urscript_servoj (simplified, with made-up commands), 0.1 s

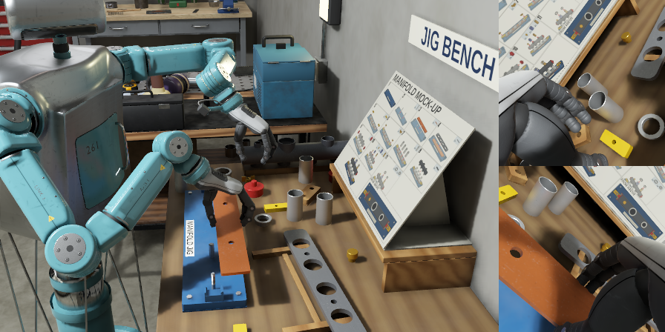R joints 48 24 -42 118 29 -94 31, 493 -90 98, 4 -1 -100, 92 39 4, 51, tips 15 14 125, 20 80 125, 4 80 125. L joints 98 40 -89 120 54 -85 82, 497 127 160, 1 0 -100, -100 -1 -1, 39, tips 15 -20 124, 21 -74 125, 4 -74 125. Torso joints 307. Base. Camera 809 -1063 713, -24 87 -43, 97 26 -1
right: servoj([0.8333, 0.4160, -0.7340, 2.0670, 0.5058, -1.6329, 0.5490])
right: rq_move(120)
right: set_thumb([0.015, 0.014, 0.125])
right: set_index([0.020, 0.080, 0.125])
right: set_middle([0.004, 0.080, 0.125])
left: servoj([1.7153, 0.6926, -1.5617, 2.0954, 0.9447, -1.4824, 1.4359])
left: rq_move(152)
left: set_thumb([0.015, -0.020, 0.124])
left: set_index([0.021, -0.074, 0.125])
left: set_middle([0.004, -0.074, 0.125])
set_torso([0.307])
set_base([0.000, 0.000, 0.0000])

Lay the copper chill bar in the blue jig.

right: servoj([0.8226, 0.3575, -0.7950, 2.1695, 0.4395, -1.7518, 0.6423])
right: rq_move(159)
right: set_thumb([0.020, 0.067, 0.103])
right: set_index([0.020, 0.044, 0.114])
right: set_middle([0.005, 0.059, 0.119])
left: servoj([1.7150, 0.6935, -1.5621, 2.0983, 0.9433, -1.4831, 1.4379])
left: rq_move(151)
left: set_thumb([0.015, -0.019, 0.124])
set_base([0.000, 0.000, -0.0003])
